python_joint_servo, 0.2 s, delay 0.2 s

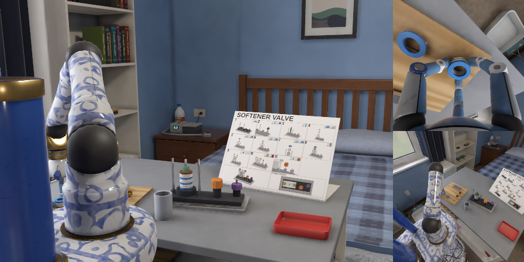R joints -38 50 20 92 -22 42 -32, 376 403 27, 0 0 -100, -17 99 0, 38, tips 0 -26 146, 25 14 146, -23 14 146. Torso joints 564. Base. Camera -643 -573 510, 89 42 -19, 42 -91 -2
arm.servo_j([-0.665, 0.870, 0.343, 1.602, -0.392, 0.734, -0.551])
arm.gripper.move(0.038)
arm.move_thumb(0.000, -0.026, 0.146)
arm.move_index(0.025, 0.014, 0.146)
arm.move_middle(-0.023, 0.014, 0.146)
torso.move(0.564)
base.move(0.000, 0.000, 0.000)

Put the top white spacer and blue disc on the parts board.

arm.servo_j([-0.663, 0.873, 0.346, 1.601, -0.396, 0.736, -0.562])
arm.gripper.move(0.039)
arm.move_thumb(0.000, -0.027, 0.146)
arm.move_index(0.026, 0.015, 0.146)
arm.move_middle(-0.024, 0.014, 0.146)
